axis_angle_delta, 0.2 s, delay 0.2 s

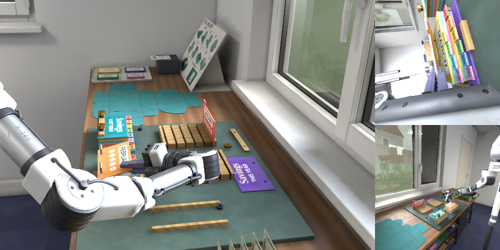R 566 114 82, -84 50 -23, 26 0 -97, 3. Base. Camera 540 -859 627, 17 90 -40, 98 -18 2

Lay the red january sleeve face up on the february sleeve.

position: 0.3 -0.2 0.1; rotation: 0.99 -0.08 -0.11 0.1; gripper: 1.6
